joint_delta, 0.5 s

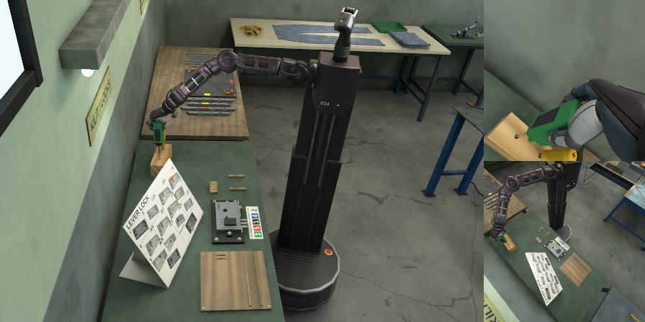R joints 12 97 -66 56 83 -29 64, 206 -764 239, -10 -4 -99, 17 -99 2, 36, tips 13 14 105, 18 62 106, 4 63 106, -11 63 101, -23 58 92. Torso joints 927. Base. Camera 1797 -161 1270, -81 -10 -58, -17 98 7

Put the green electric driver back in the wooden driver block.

R502426502420510514463485t501533489i499482495m500489496r500495499l500500500 B500500500
